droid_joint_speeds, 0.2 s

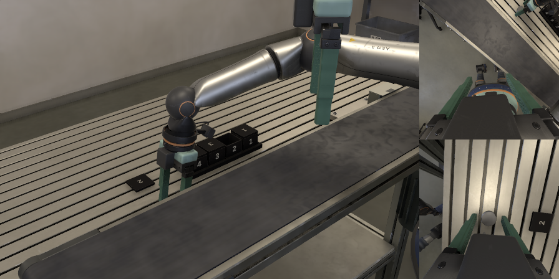R joints 92 27 -112 56 108 -64 -22, 605 -216 19, 13 13 -98, 73 -69 0, 58. L joints 142 7 -101 77 141 -99 69, 348 -7 374, 0 0 -100, 0 -100 0, 80. Torso joints 348. Camera 415 558 638, 12 -86 -50, -99 -12 -2

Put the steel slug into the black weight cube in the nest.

[0.00, 0.00, 0.00, 0.00, 0.00, 0.00, 0.00, 0.78, 0.00, 0.00, 0.00, 0.00, 0.00, 0.00, 0.00, 0.00, 0.000]
